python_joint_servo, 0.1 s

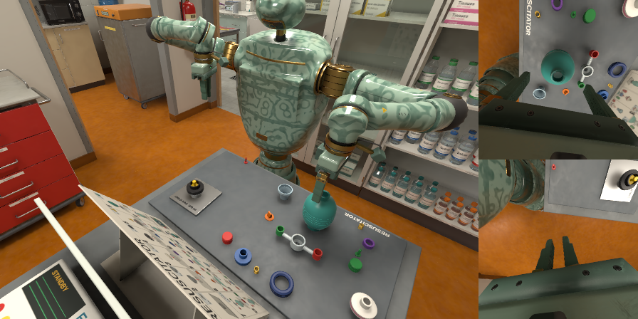R joints 125 43 -87 132 -100 113 -58, 332 -148 271, 0 0 -100, 94 34 0, 18. L joints 110 78 -94 118 134 -116 -11, 409 378 182, 0 -1 -100, 100 0 0, 105. Torso joints 288. Base. Camera 925 489 625, -62 -49 -61, -63 77 2
right.servo_j([2.175, 0.758, -1.526, 2.296, -1.754, 1.977, -1.013])
right.gripper.move(0.018)
left.servo_j([1.921, 1.365, -1.633, 2.059, 2.342, -2.029, -0.199])
left.gripper.move(0.105)
torso.move(0.288)
base.move(0.000, 0.000, 0.000)

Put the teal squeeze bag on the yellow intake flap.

left.servo_j([1.913, 1.366, -1.638, 2.056, 2.333, -2.031, -0.195])
